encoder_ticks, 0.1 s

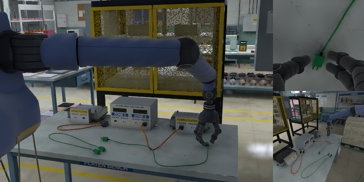R joints 89 67 -114 65 -66 10 -31, 717 -815 33, 0 1 -100, -54 84 1, 35, tips 0 -29 176, 15 28 178, -15 28 178. Torso joints 828. Base. Camera -834 -929 700, 92 30 -24, 31 -95 -3
3055,2806,747,2793,1297,2165,1691,35,0,-29,176,15,28,178,-15,28,178,828,0,0,2048

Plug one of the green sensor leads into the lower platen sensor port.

3050,2805,747,2791,1302,2165,1692,35,0,-30,176,15,29,178,-15,29,178,828,0,0,2048
